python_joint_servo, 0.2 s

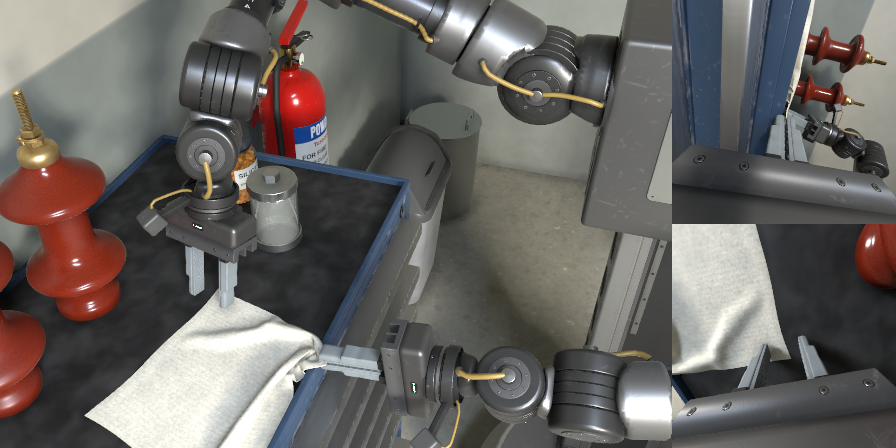R joints 2 114 -21 111 -54 10 -57, 373 -615 15, 21 -4 -98, -19 -98 0, 40. L joints 62 -22 -89 62 -6 1 -29, 429 -424 16, 4 -99 -12, 0 -12 99, 2. Torso joints 707. Camera 934 -201 656, -72 -30 -62, -35 93 -4
right.servo_j([0.036, 1.998, -0.360, 1.944, -0.935, 0.171, -0.987])
right.gripper.move(0.040)
left.servo_j([1.084, -0.391, -1.557, 1.077, -0.103, 0.012, -0.500])
left.gripper.move(0.002)
torso.move(0.707)

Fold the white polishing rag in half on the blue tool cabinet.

right.servo_j([0.018, 1.994, -0.344, 1.955, -0.938, 0.158, -0.973])
right.gripper.move(0.003)
left.servo_j([1.085, -0.395, -1.557, 1.071, -0.104, 0.015, -0.500])
left.gripper.move(0.000)
